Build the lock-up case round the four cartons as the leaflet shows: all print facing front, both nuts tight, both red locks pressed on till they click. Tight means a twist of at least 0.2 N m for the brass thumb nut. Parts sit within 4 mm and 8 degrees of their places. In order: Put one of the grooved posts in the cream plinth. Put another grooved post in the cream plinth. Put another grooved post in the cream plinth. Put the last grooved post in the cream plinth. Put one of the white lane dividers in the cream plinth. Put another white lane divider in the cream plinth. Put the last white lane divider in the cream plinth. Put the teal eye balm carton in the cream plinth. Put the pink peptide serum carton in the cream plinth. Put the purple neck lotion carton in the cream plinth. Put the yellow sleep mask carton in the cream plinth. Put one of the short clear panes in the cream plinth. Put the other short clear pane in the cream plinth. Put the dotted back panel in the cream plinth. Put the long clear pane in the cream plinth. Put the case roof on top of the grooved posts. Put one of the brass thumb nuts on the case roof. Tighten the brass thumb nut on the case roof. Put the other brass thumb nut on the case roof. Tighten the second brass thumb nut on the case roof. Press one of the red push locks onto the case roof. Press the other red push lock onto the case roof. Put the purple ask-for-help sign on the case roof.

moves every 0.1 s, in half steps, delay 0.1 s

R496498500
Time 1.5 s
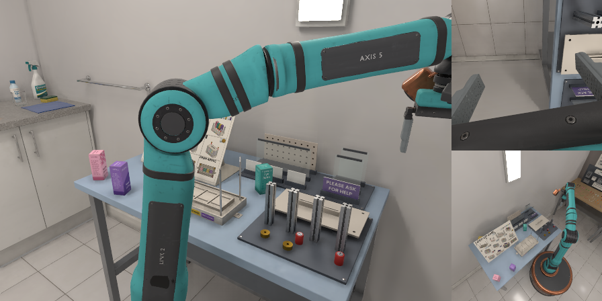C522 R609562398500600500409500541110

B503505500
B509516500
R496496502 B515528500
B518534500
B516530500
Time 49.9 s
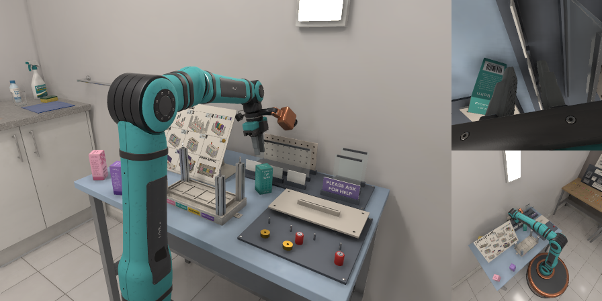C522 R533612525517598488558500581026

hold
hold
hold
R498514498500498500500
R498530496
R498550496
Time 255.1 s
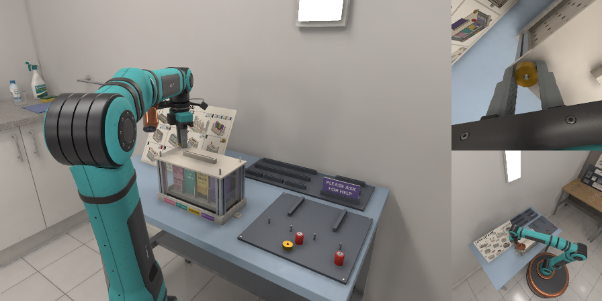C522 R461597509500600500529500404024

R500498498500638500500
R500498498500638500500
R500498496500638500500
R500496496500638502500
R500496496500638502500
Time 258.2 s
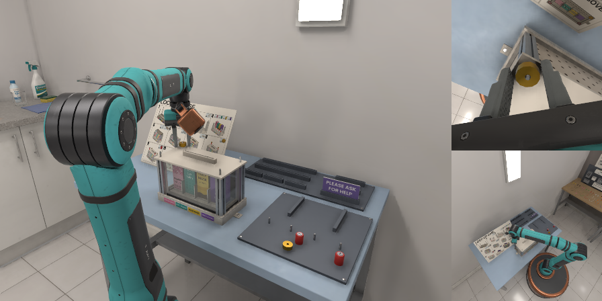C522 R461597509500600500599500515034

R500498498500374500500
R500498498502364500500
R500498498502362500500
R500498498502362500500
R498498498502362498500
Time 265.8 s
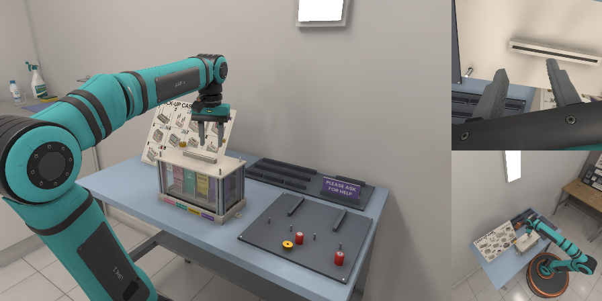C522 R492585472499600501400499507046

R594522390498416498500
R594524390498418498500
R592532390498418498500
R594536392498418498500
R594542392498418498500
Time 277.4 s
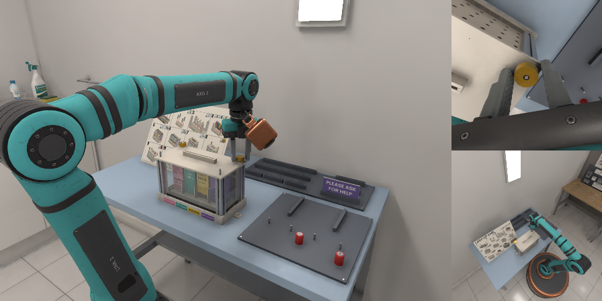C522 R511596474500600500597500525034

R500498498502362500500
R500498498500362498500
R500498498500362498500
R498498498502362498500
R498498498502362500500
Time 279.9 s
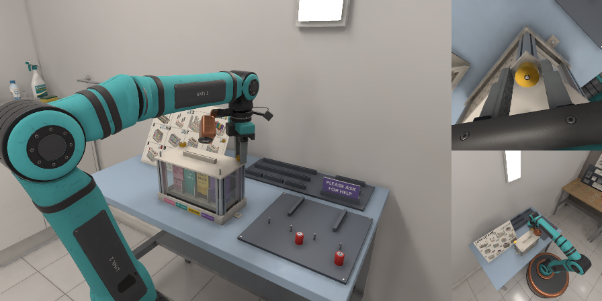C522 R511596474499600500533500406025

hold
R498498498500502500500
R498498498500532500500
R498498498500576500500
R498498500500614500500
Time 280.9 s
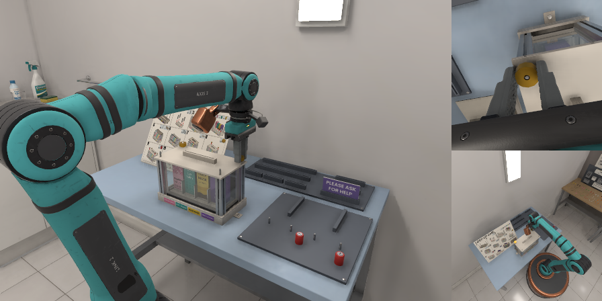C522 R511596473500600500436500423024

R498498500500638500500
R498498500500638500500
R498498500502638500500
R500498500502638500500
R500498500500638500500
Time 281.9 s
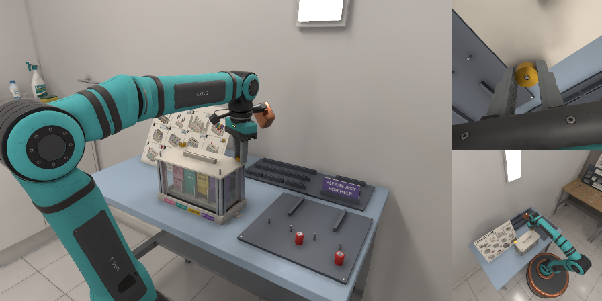C522 R511596474499600500467500594024

R500498500500638500500
R500498500500638500500
R500498500500638500500
R500498498498638500500
R500498498498638500500
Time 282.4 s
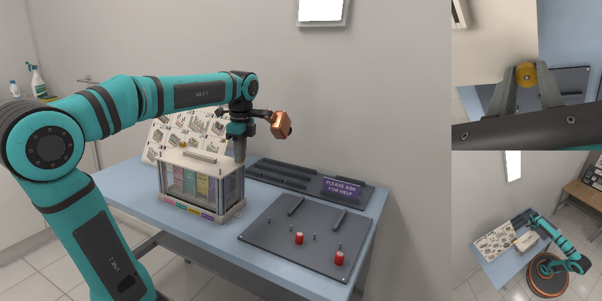C522 R511596474500600501554500584024

R500498498498638500500
R500498498500638500500
R500498498500638502500
R500498498500638502500
R500498498500618502500
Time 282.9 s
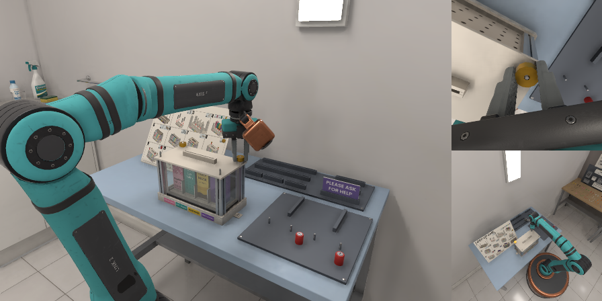C522 R511596474500600501599500489024

R500498498500576502500
R498498498500534502510
hold
hold
hold
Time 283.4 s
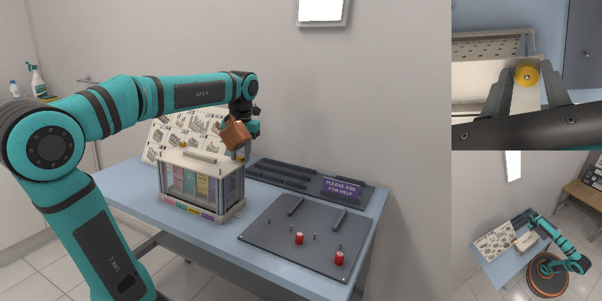C522 R511596474500600500590500457034

R500498498500500500500
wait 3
R498500500500456500500
R498500500500410500500
R498500500500374500500
R498498498500364500500
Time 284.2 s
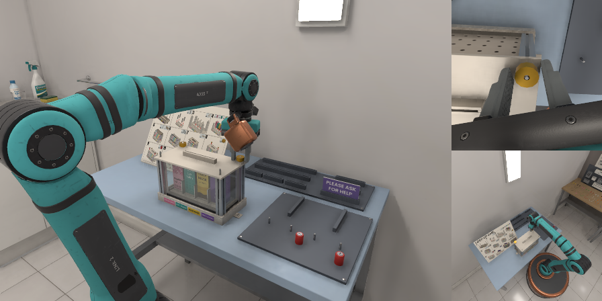C522 R511597474500600500597500476034

R498498498500362498500
R498498498502362498500
R498498498502362498500
R498498498502362500500
R498498498500362500500
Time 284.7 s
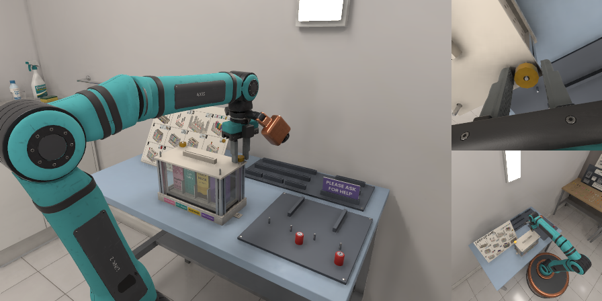C522 R511597474500600500573500569034

R500498498500362500500
R500498498502362498500
R500498498502362500500
R498498498502362500500
R498498498500362500500
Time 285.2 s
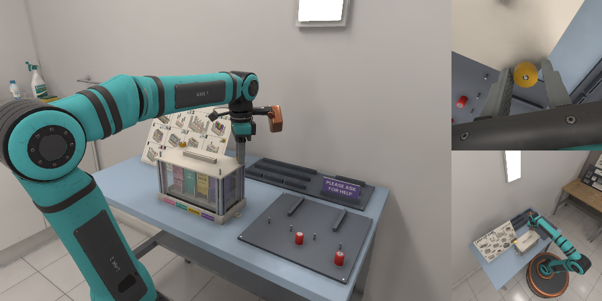C522 R511597474500600500481500598034

R498498498502362500500
R500498498502362500500
R500498498502362500500
R500498498500362500500
R498498498500362500500
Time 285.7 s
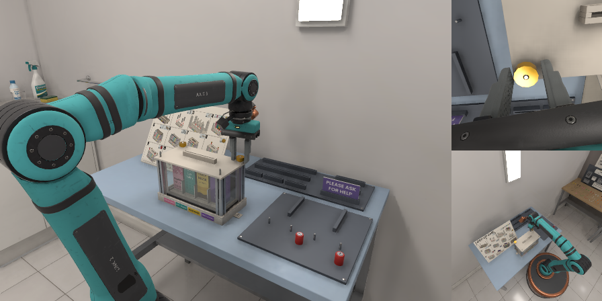C522 R511597474500600500404500527034

R498498498500362500500
R498498500500362500500
R500498500500362500500
R500498500500362500500
R500498498500364500500
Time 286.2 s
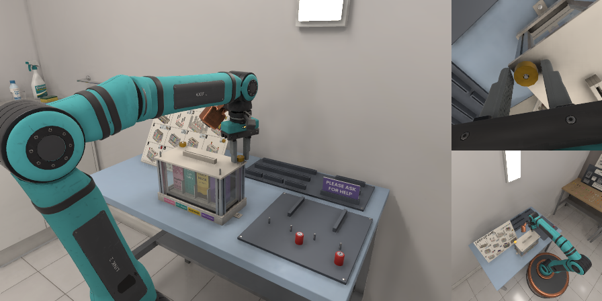C522 R511597474500600500420501440034

R500498498500364500500
R498498498500362500500
R498498498498362500500
R498498498498394500500
R500498498498438500466
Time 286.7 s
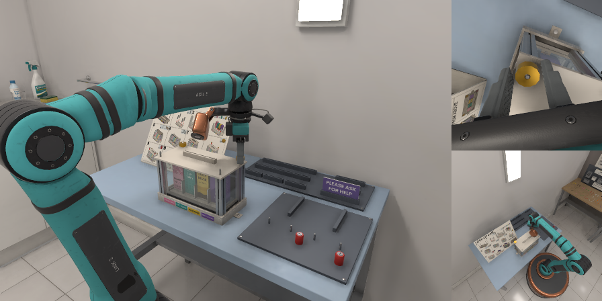C522 R511597474500600501517501401034

hold
hold
hold
R500498500500502500500
R500498500500532500500
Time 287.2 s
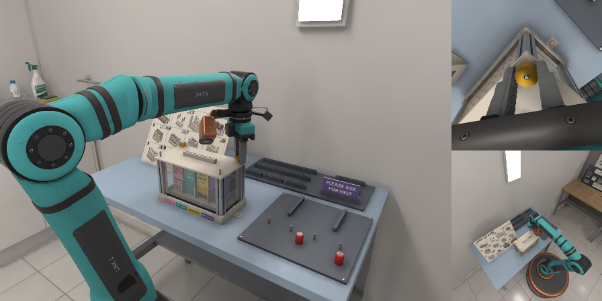C522 R511597474500600500534500406024

R500498500500576500500
R500498500500616500500
R500498500500634500500
R498498500500640500500
R498498500500640500500
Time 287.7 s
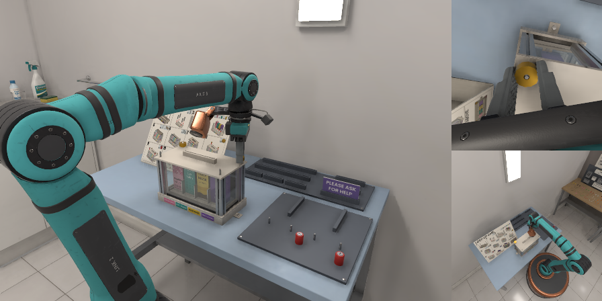C522 R511597474500600500472500404024

R498498500500640500500
R498498500500640500500
R498498500500640500500
R498498500500640500500
R498498500500640500500
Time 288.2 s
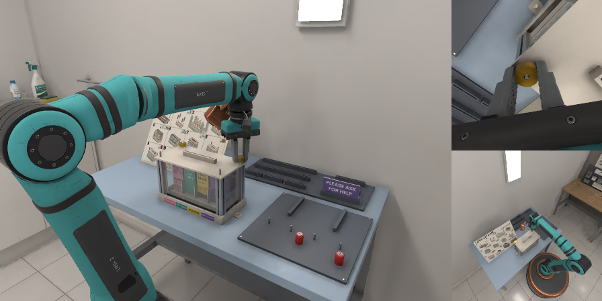C522 R511597474500600500402500482024

R498498500502640500500
R498498500500640500500
R498498500500640500500
R498498500500640500500
R498498500500642500500
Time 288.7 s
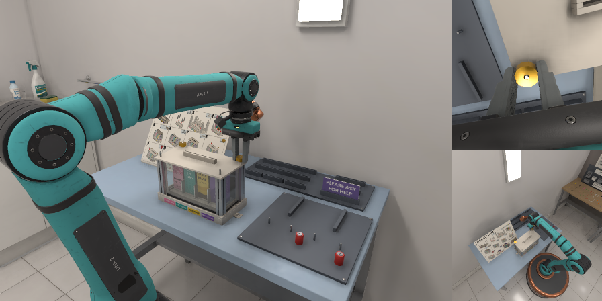C522 R511597474500600500425500566024

R498498500500642500500
R498498500500640500500
R498498500500640500500
R498498500500640500500
R498498500500640500500
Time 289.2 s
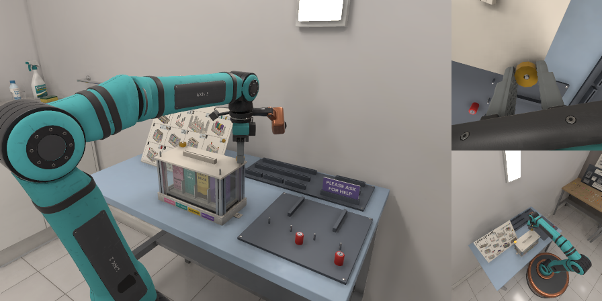C522 R511597474500600500526500597024

R498498500500640500500
R498498500500640500500
R498498500500640500500
R498498500500640500500
R498498500500642502500
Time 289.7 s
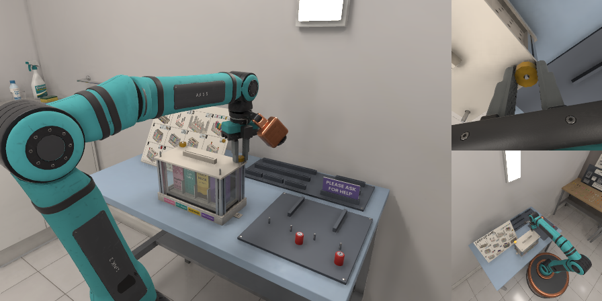C522 R511597474500600500595500530024

R498498500500642502500
R498498500500620502500
R498498500500578502500
R498498500500536502510
hold
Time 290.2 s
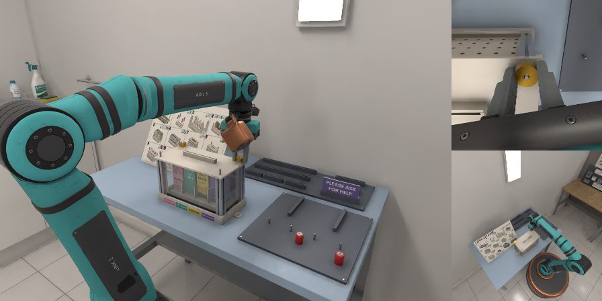C522 R511597474500600500591500459030

hold
hold
hold
hold
R500498500500456498500
R500498500500412498500
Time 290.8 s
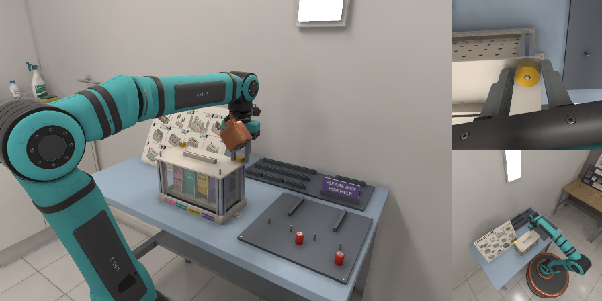C522 R511597474500600500592500462034

R500498500500376498500
R498498498500366500500
R498498498500362500500
R498498498500362500500
R500498498500362500500
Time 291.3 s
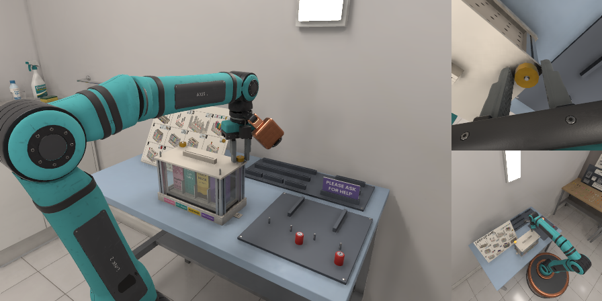C522 R511597474500600500590500543034

R500498498502362498500
R498498498502362498500
R498498498502362498500
R498498498500362500500
R500498498500362500500
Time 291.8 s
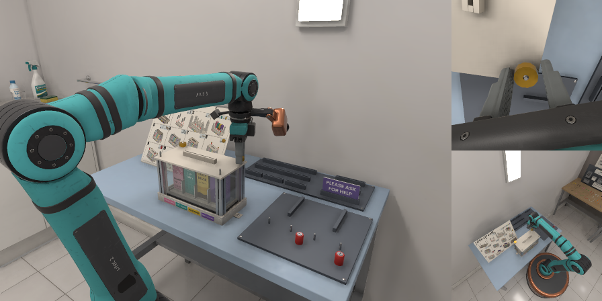C522 R511597474500600500511500599034

R500498498500362500500
R498498498502362500500
R498498498502362500500
R498498498502362500500
R500498498500362500500
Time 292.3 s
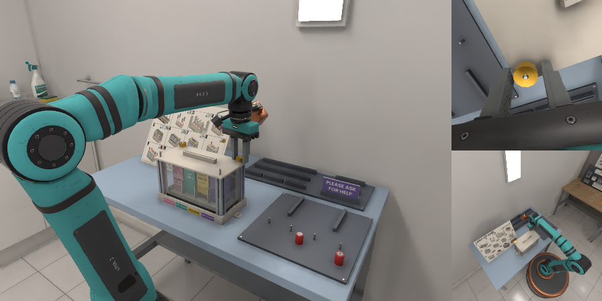C522 R511597474500600500416500554034

R500498498500362500500
R500498498500362500500
R500498498500362500500
R498498498500362500500
R498498500500362500500
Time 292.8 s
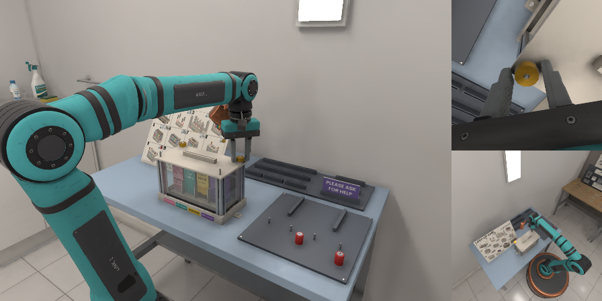C522 R511597474501600500409501458034

R498498500500362500500
R500498500500362500500
R500498498498362500500
R500498498498362500500
R500498498498364500500
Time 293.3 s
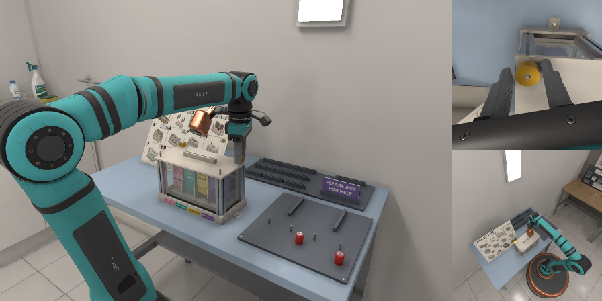C522 R511597474500600501487501401034

R498498498498394500500
R498498498500438500466
hold
hold
R500498500500500500500
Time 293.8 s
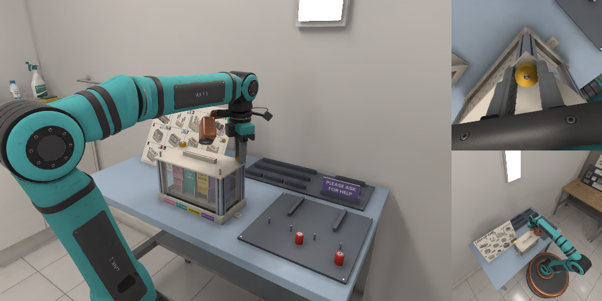C522 R511597474500600500534500406024

R500498500500502500500
R500498500500534500500
R500498500500576500500
R498498500500614500500
R498498500500634500500
R498498500500640500500
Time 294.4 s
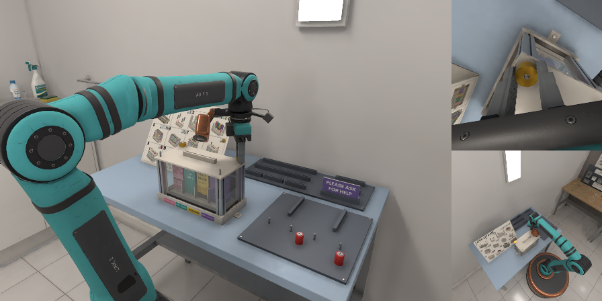C522 R511597474500600500492500400024

R498498500500640500500
R498498500500640500500
R500498500500640500500
R500498500502640500500
R500498500502640500500
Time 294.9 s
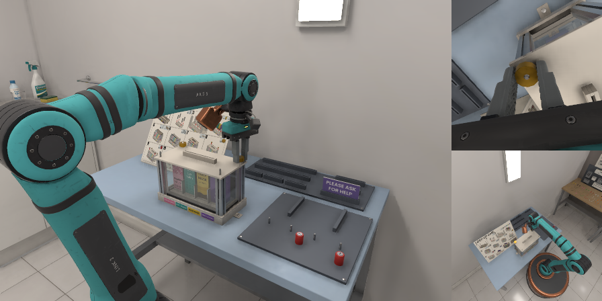C522 R511597474500600500412500453024

R498498500502640500500
R498498500502640500500
R498498500502640500500
R498498500502640500500
R498498500500640500500
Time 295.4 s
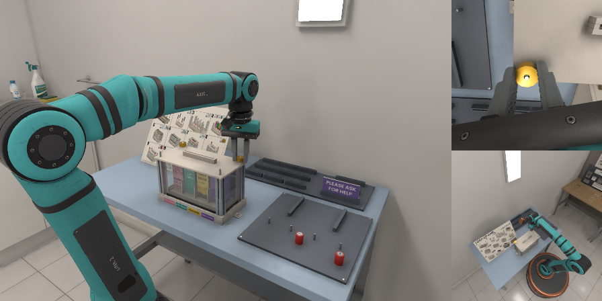C522 R511597474500600500413500550024

R498498500500642500500
R498498500500642500500
R498498500500640500500
R498498500500640500500
R498498500500640500500
